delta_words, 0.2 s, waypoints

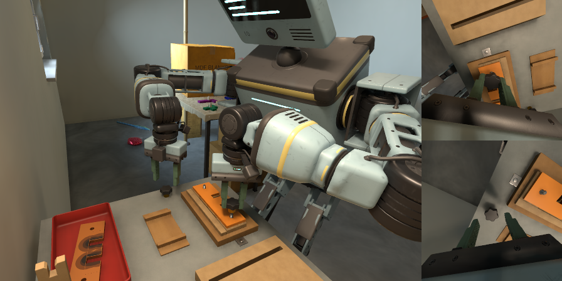R -117 391 636, -1 100 -1, 94 1 -35, 56. L 67 371 502, -1 100 0, -100 -1 1, 30. Base. Camera 453, 1 38 92, 100 -4 0

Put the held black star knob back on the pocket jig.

R up 1 L down 13 tipaway 0 close 9 B500500500
